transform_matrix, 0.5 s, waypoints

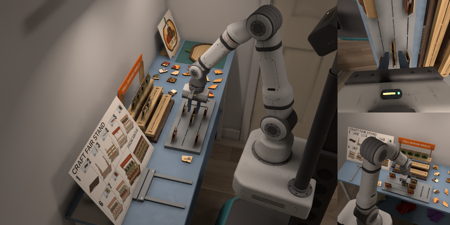R 436 -77 887, 9 0 -100, 99 13 9, 26. Camera 1 1181 2010, 31 -69 -65, -92 -40 -1
matrix: -0.129 0.988 0.086 0.436 0.992 0.129 -0.002 -0.077 -0.013 0.085 -0.996 0.887; gripper: 0.026

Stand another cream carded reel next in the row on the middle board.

matrix: -0.129 0.988 0.086 0.438 0.992 0.129 -0.001 -0.077 -0.012 0.085 -0.996 0.859
